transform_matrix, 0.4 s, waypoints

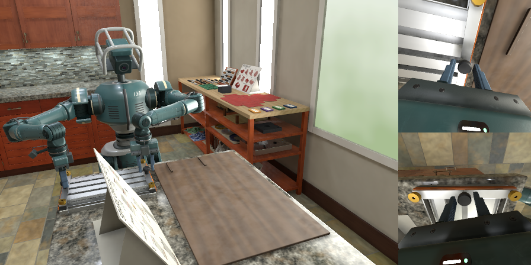R 479 -298 980, 1 0 -100, -98 -19 -1, 40. L 486 21 980, 0 0 -100, 7 100 0, 40. Base. Camera 1627 -129 1524, -89 31 -33, 33 94 -3
right matrix: 0.192 -0.981 0.008 0.479 -0.981 -0.192 -0.001 -0.298 0.003 -0.007 -1.000 0.980; gripper: 0.040
left matrix: -0.998 0.070 0.002 0.486 0.070 0.998 -0.001 0.021 -0.002 -0.001 -1.000 0.980; gripper: 0.040
base: 0.000 0.000 0.000

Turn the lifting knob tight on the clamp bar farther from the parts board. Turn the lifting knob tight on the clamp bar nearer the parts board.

right matrix: 0.865 -0.502 0.008 0.478 -0.502 -0.865 0.003 -0.298 0.005 -0.007 -1.000 0.979
left matrix: -0.707 -0.707 0.000 0.486 -0.707 0.707 -0.005 0.021 0.004 -0.004 -1.000 0.980
